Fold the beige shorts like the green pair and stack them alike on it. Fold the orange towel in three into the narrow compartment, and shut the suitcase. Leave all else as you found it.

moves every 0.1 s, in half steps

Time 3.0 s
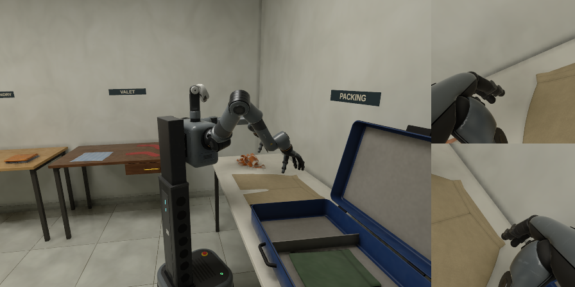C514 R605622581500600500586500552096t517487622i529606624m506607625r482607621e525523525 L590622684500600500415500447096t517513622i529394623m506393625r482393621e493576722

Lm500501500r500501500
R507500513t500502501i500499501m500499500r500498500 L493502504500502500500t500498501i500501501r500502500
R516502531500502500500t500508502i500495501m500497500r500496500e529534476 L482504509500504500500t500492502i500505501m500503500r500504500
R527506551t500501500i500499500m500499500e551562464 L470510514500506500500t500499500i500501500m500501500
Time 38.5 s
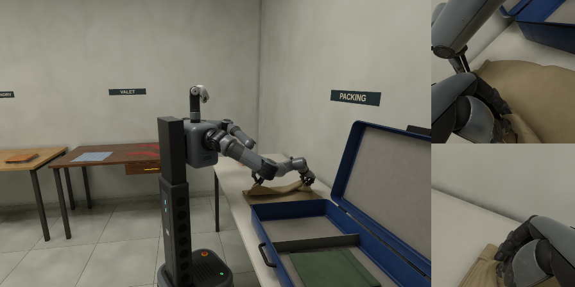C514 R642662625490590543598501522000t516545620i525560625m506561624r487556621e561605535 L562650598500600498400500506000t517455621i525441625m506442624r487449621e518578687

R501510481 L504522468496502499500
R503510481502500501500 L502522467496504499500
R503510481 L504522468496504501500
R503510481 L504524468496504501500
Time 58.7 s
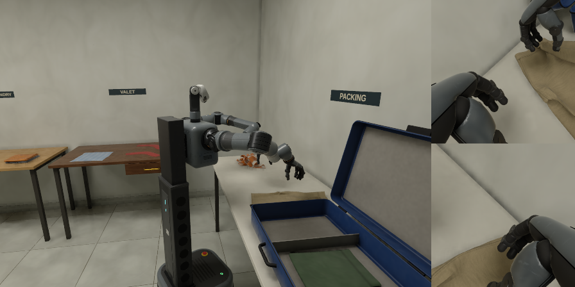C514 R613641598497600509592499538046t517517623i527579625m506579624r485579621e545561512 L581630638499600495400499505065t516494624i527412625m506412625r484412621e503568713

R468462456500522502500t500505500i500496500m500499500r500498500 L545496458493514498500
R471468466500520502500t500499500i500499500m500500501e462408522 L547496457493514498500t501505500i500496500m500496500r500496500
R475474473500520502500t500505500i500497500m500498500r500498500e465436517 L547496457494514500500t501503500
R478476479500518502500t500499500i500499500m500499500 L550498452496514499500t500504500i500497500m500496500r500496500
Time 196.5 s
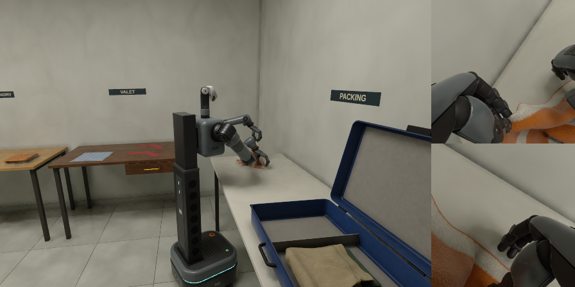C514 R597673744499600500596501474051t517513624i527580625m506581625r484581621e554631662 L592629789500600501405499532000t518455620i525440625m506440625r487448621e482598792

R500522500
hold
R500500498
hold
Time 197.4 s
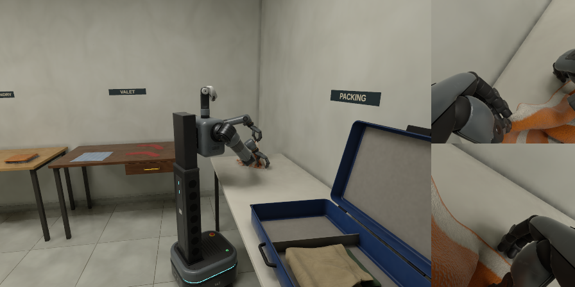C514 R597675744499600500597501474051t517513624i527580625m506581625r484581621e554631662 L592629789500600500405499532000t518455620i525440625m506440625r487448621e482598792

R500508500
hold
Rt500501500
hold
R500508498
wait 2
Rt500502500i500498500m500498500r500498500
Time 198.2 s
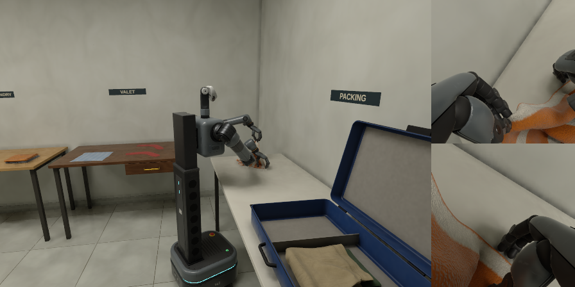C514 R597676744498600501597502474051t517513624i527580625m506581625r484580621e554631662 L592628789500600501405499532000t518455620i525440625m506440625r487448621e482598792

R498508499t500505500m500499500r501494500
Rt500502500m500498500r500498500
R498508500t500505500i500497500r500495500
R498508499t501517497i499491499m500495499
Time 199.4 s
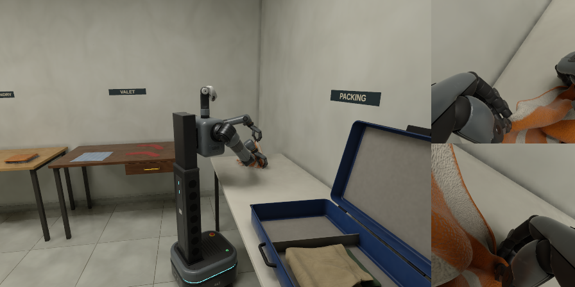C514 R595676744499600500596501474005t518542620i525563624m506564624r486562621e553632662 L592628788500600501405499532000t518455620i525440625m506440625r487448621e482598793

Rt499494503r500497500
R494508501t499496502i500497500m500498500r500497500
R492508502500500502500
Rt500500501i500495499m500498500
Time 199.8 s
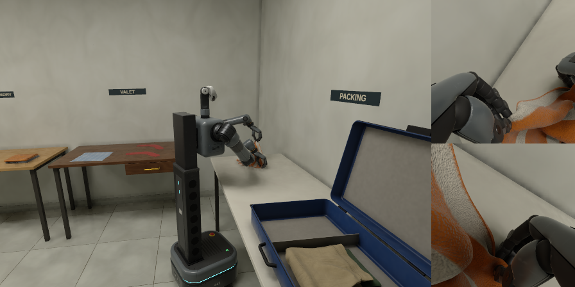C514 R595676745499600501596501474006t518540621i525562624m506562624r486559621e553632662 L592628788500600501405499532000t518455620i525440625m506440625r487448621e482598793

R494508500t500507498i499491497m500496499r500499500
R494508500t501512495i499488496m500494498r500499500
R494508501t502518492i499484494m500492497r500498500
R494508501t502521490i499483494m500491497
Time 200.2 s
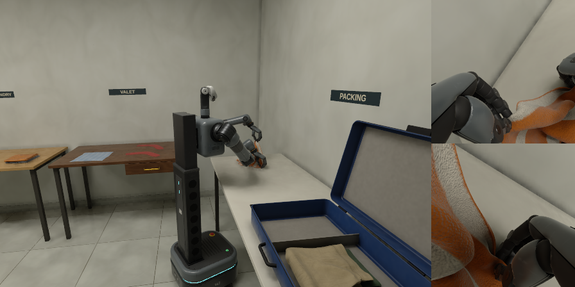C514 R594676745499600501596501474002t518542620i525561624m506561623r487557621e552632662 L592628788500600501405499532000t518455620i525440625m506440625r487448621e482598792

R494506501t503523489i498481493m500490497
Rt503524487i498480492
R494508501t503525487i498479492m500489496r500499500
Rr500498500
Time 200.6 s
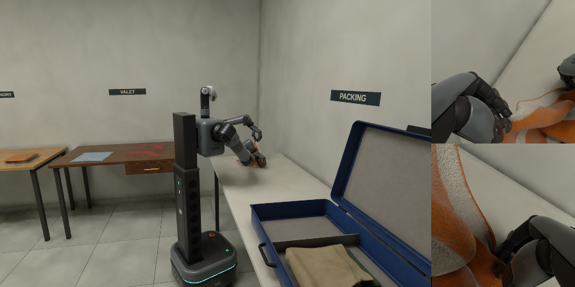C514 R593676745499600501596501474001t518542621i525561624m506560624r487556621e552632662 L592628788500600501405499532000t518455620i525440625m506440625r487448621e482598792

hold
Rt503526486i498478491m500489495r500498500
hold
R496508499
Rm500488496
hold
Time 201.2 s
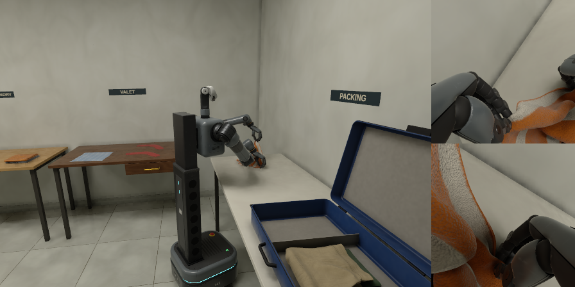C514 R593676745499600501596501474001t518542621i525560625m506560624r487554621e552632662 L592629789500600501405499532000t518455620i525440625m506440625r487448621e482598792

hold
Rt503527486i498478491m500488495r500499500e514492497
Re537476493
Re556462492
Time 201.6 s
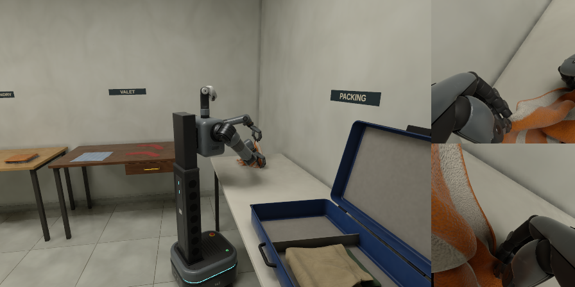C514 R593676745499600501596501474001t518542621i525560625m506560625r487553621e556630661 L592628789500600501405500532000t518455620i525440625m506440625r487448621e482598792

Re558454493
R500510500t503528485i498477490e557448498
Re552440501
Re547434507
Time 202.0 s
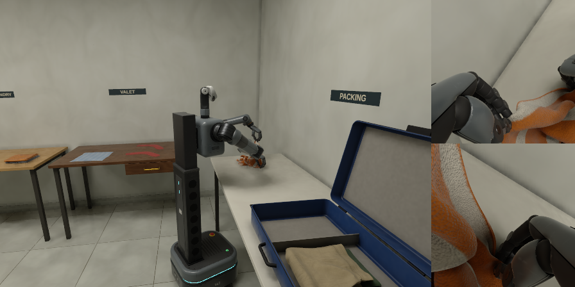C514 R593676745500600501596501474001t518542621i525560625m506560625r487553621e568619661 L592628788500600501405500532000t518455620i525440625m506440625r487448621e482598792

Re542430512
R500510498e537428515
Re528424522
R501508498e519430520
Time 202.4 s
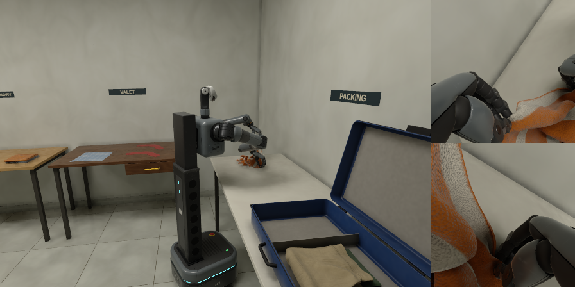C514 R593675745499600501596501474001t518542621i525560625m506560625r487553621e576603664 L592628788500600501405500532000t518455620i525440625m506440625r487448621e482598793

R501498496499498502500e513454509 L500500500
R500486492498496500500e512474497 L500500500500498500500
R502470491498494500500r500499500 L500496498500496500500
R502458491498494500500 L497494497500494500500
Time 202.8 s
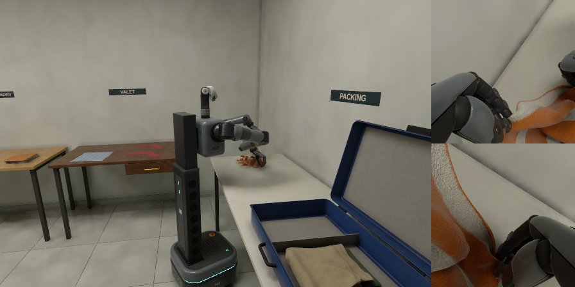C514 R593671744499600500597501476001t518542621i525560625m506559625r487553621e579595664 L592628788500600500405499530000t518455620i525441625m506440625r487448621e481598793

R499454490500494500500e517464485 L495492495500494500500
R501454487500492500500e518460483 L495492495500494500500
R503454487500492500500 L497492497500494500500
R502456485498492500500 L497492497500494500500
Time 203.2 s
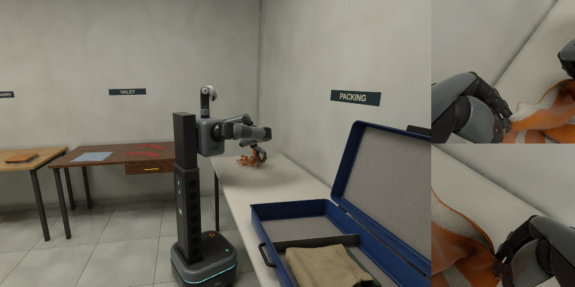C514 R593661741499600500598501482001t519542621i525560625m506559625r487552621e582588660 L591626788500600500403500525000t518455620i525441625m506440625r487448621e480598793

R502456483498492499500m500488495 L497492495500494500500
R502456483500492498500 L497490495500494500500
R502456483500494498500 L496488493500494500500i498522490
R501456481500494498500 L496488493500494498500
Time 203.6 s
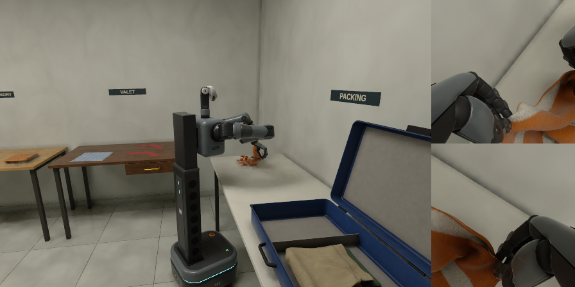C514 R594652737501600499599499487001t519542621i525560625m506559625r487552621e585583654 L590624786500600500402500521000t518455620i525441625m506440626r487448621e479597793

R501458479500492498500e512468472 L496490493500494498500
R501458479500492498500 L496488493500494498500
R501458479500492498500 L496486491501494498500
R500458477500492498500 L496488491501494498500
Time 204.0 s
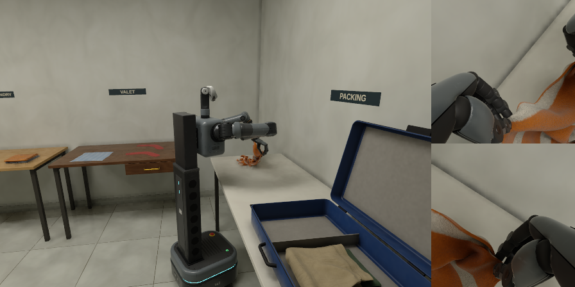C514 R594643733503600499600497493001t519542621i525560625m506559625r487552621e587577648 L589622785502600500401502517000t518455620i525441625m506440626r487448621e478597794

R502458477500492498500 L496488491500492498500
R502458477500492498500 L496486491500492498500
R502458475500492498500 L495486489500494498500
R501460473500492498500 L495486489501494498500
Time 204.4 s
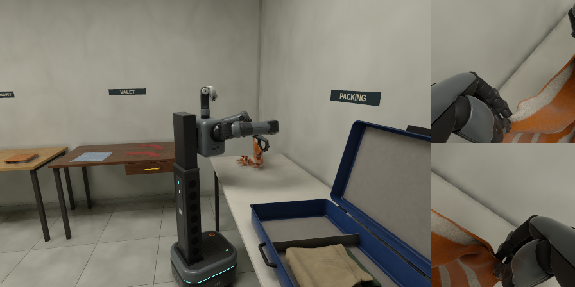C514 R594634728504600500600496499001t519542621i525560625m506559625r487552621e589573641 L588619783503600500401503512000t518455620i525441625m506440626r487448621e476597794

R501460473500492498500e502472467 L495484489501492498500
R501458473499492496500e501470465 L495482489499492496500
R501460471499492496500e499472465 L495482489499492496500
R501460471501492498500e498478461 L495482489499494496500
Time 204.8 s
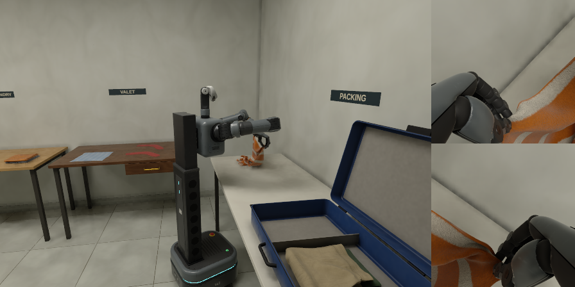C514 R595625722507600500600493505001t519542621i525560625m506558625r487552621e589567634 L587615780506600500400506506000t518455620i525441625m506440626r487448621e475596795

R501460471501492498500 L495482487501494496500
R502462467499492496500 L497482486501492496500
R502462467499492496500 L496482484501492496500
R502462467501492496500 L494480485501492496500
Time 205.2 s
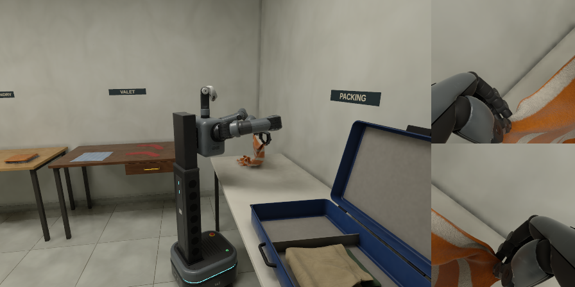C514 R595617715510600501599490511001t520542621i525560625m506558625r487552621e588563624 L586611777509600501400509500000t518455620i525441625m506440626r487448621e474596795

R501462465501492496500 L494480485499492494500
R501462465499492496500 L494480485499492494500
R501464463499492496500i498476490 L494478485501492496500
R501466463501492496500 L495478487501492496500
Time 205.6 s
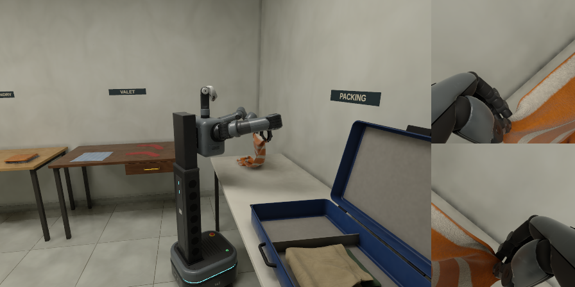C514 R595609707513599502598487517001t520542621i525560625m506558625r487552621e586559614 L585607774513599502401513494000t518455620i525441625m506440626r487448621e473595795

R501468465501492496500 L496478484500492494500e497492503
R502470467501494496500t502529485m500488494 L497480486500492494500
R499474473501494498500r500499500e488510462 L497484486499494496500
R501482479500494498500e499542471 L498488492500496498500
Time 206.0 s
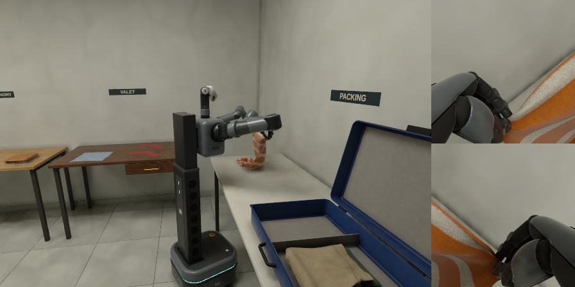C514 R595603701516599503596484521000t520542621i525561626m506558625r487552621e582558604 L585603772516599502402516489000t518455620i525441625m506440626r487448621e473594796

R503492489i498475489e503536487 L499494496
R503498495500500500500e501516496
hold
R498500500
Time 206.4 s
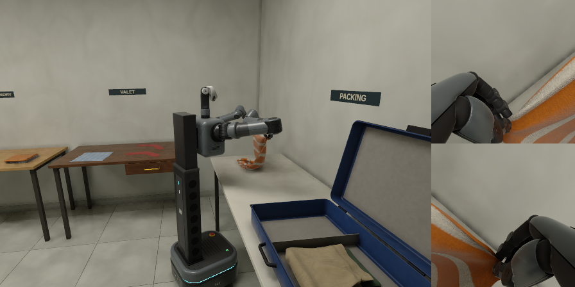C514 R596602700516599503596484522000t520542621i525561626m506558625r487551621e582563602 L585602771516599502402516489000t518455620i525441625m506440626r487448621e473594796

hold
hold
R500500502
R500500506
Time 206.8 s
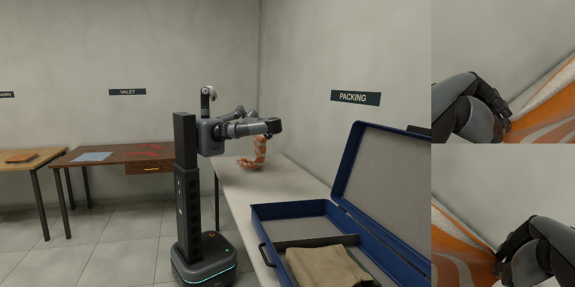C514 R596602700516599503596484522000t520542621i525561626m506558625r487551621e582563603 L585602771516599502402516489000t518455620i525441625m506440626r487448621e473594796

hold
hold
hold
hold
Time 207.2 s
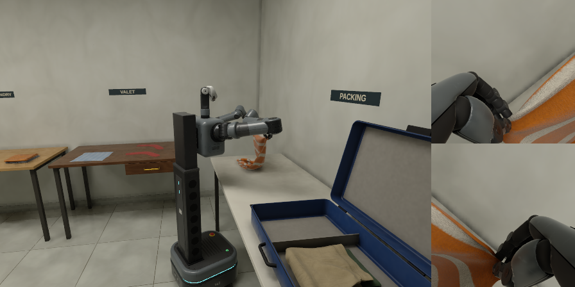C514 R596602700516599503596484522000t520542621i525561626m506558625r487551621e583564603 L585602771516599502402516489000t518455620i525441625m506440626r487448621e473594796

R500498500 L500498498
R498492500e500492502 L500492500e498492500
R498484500e500482500 L500482500e498484500
R500476500e500474500 L498474500e498474500
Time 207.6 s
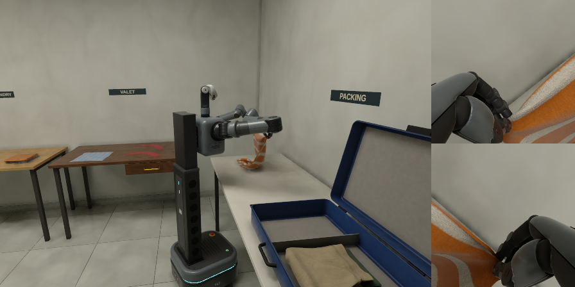C514 R596600701516599503596484522000t520542621i525561626m506558625r487551621e583562604 L585600771516599502402516489000t518455620i525441625m506440626r487448621e473592796

R500466500e500468500 L498468499e498468500
R500458500e500460500 L500460498e500460500
R500452500e500454500 L500452500e502456500
R500444500e500450500 L500444500e502450501
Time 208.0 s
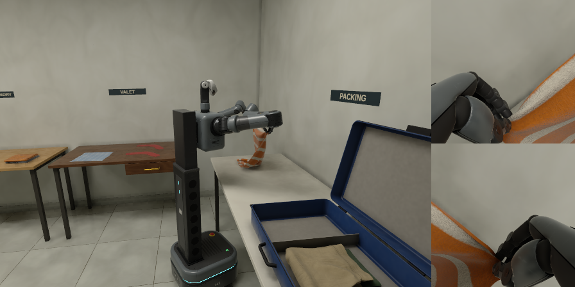C514 R596590701516599503596484522000t520542621i525561626m506558625r487551621e583553604 L585590771516599502402516489000t518455620i525441625m506440626r487448621e473584796

R498448499e500452500 L500448500e502452501
R498452499e500454498 L500452500e500454500
R500456500e500456500 L500456500e498456500
R500456500e500456500 L500456500e498458500
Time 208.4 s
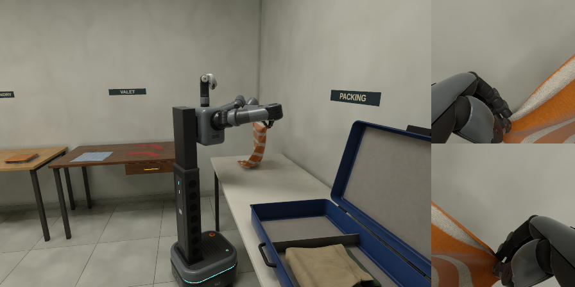C514 R596580701516599503596484522000t520542621i525561626m506558625r487551621e583543604 L585580771516599502402516489000t518455620i525441625m506440626r487448621e473574796

R500456500e500456500 L500458500e498458500
R500454500e500456500 L500456500e498456500
R500454500e500456500 L500454498e498456500
R500454498e500456500 L500454498e500456500
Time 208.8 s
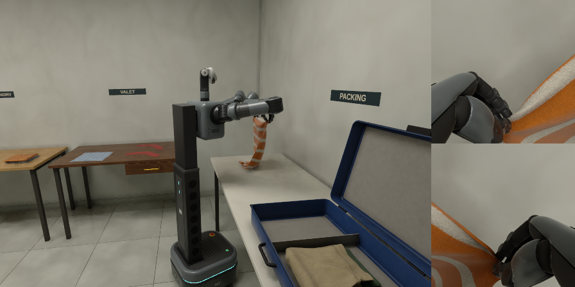C514 R596570701516599503596484522000t520542621i525561626m506558625r487551621e583534604 L585570771516599502402516489000t518455620i525441625m506440626r487448621e473564796

R500454498e500454500 L500454500e500456500
R500454500e500452500 L500454500e498454500
R498456500e500454500 L498454500e498454500
R498454500e500454500 L498454500e498454500
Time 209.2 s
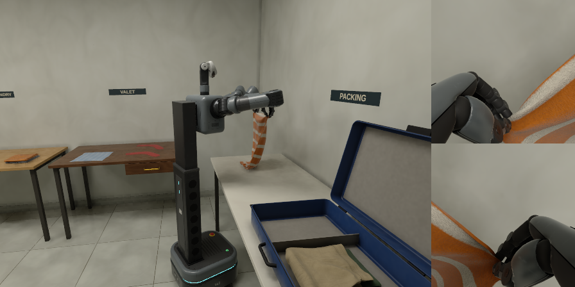C514 R596560701516599503596484522000t520542621i525561626m506558625r487551621e583524604 L585561771516599502402516489000t518455620i525441625m506440626r487448621e473554796

R500454500e500456500 L500456500e500456500
R500454500e500456500 L500456500e500456500
R500458498e500456500 L500456498e498458500
R500456498e500456500 L500454498e498456500
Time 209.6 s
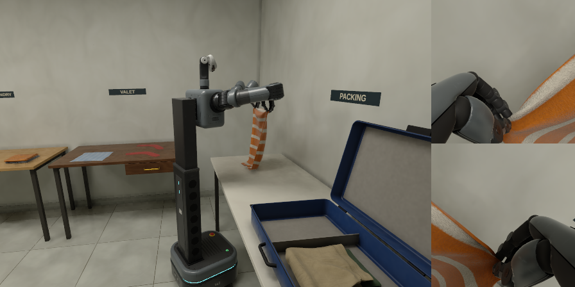C514 R596551700516599503596484522000t520542621i525561626m506558625r487551621e583514604 L585551771516599502402516489000t518455620i525441625m506440626r487448621e473545796

R500456500e500454500 L500454500e498454500
R498454500e500454500 L500454500e498454500
R498454500e500454500 L498456500e498456500
R500452500e500454500 L500454500e500456500
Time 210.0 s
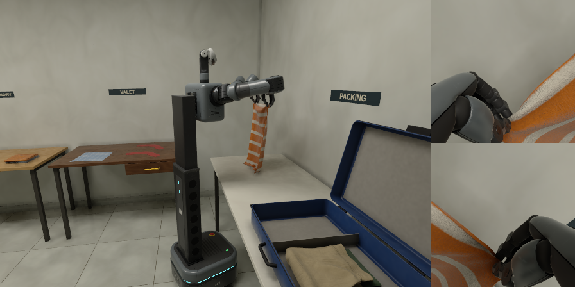C514 R596541701516599503596484522000t520542621i525561626m506558625r487551621e583504604 L584541771516599502402516489000t518455620i525441625m506440626r487448621e473535796

R500456500e500456500 L500456500e500456500
R500462498e500458498 L500460500e498458500
R500470498e500462500 L500470498e496464499
R500478500e500474500 L500480498e496476499
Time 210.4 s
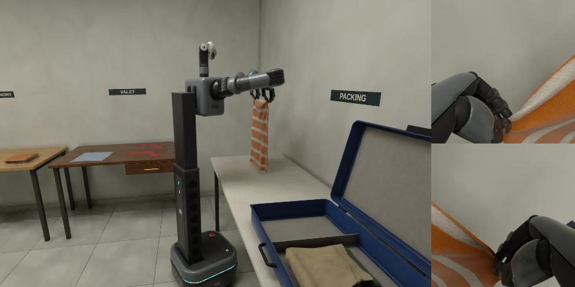C514 R596533700516599503596484522000t520542621i525561626m506558625r487551621e583495603 L585534771516599502402516489000t518455620i525441625m506440626r487448621e473526796

Re500488500 L500488500e498488500
R500496500
hold
hold
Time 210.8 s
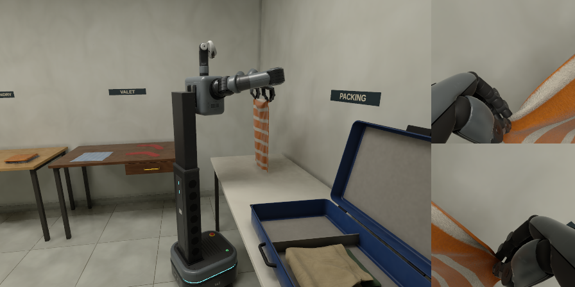C514 R596533701516599503596484522000t520542621i525561626m506558625r487551621e583494604 L585533771516599502402516489000t518455620i525441625m506440626r487448621e473525796

L498498499
L498498499
hold
hold
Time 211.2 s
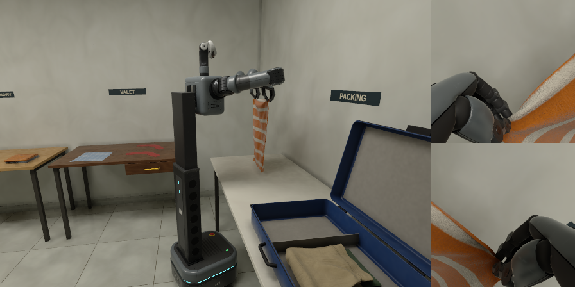C514 R596533701516599503596484522000t520542621i525561626m506558625r487551621e583494604 L584533771516599502402516489000t518455620i525441625m506440626r487448621e473525796

hold
hold
hold
hold
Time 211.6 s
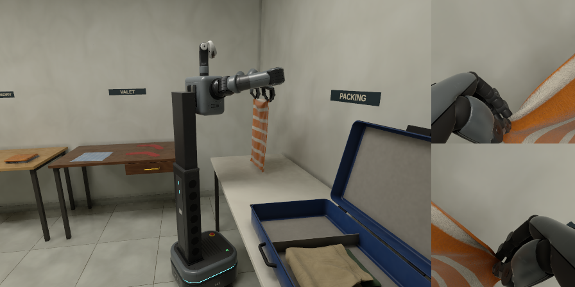C514 R596533701516599503596484522000t520542621i525561626m506558625r487551621e583494604 L585533771516599502402516489000t518455620i525441625m506440626r487448621e473525796

hold
hold
hold
hold
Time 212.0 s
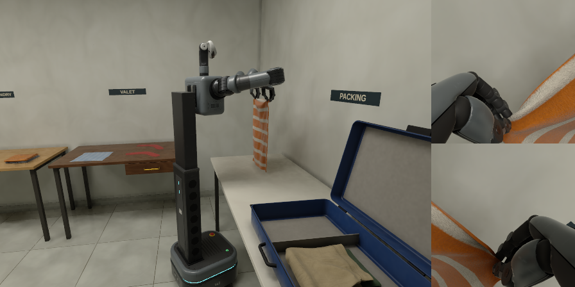C514 R596533701516599503596484522000t520542621i525561626m506558625r487551621e583494604 L585533771516599502402516489000t518455620i525441625m506440626r487448621e473525796

hold
hold
hold
hold
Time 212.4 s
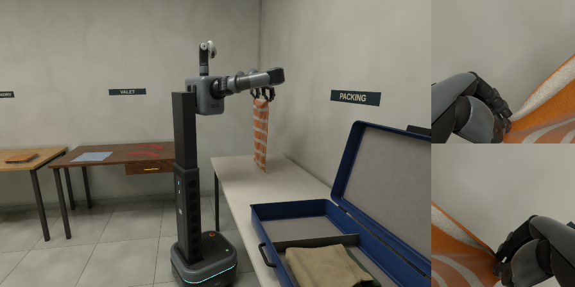C514 R596533701516599503596484522000t520542621i525561626m506558625r487551621e583494604 L585533771516599502402516489000t518455620i525441625m506440626r487448621e473525796

hold
hold
hold
hold
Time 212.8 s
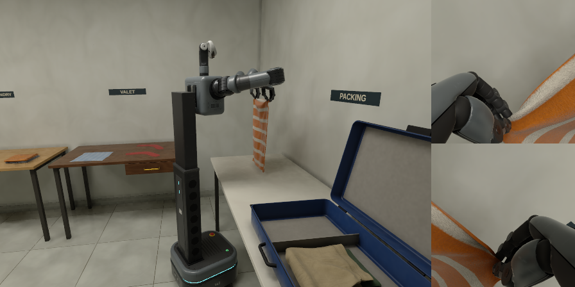C514 R596533701516599503596484522000t520542621i525561626m506558625r487551621e583494604 L585533771516599502402516489000t518455620i525441625m506440626r487448621e473525796

hold
hold
hold
hold
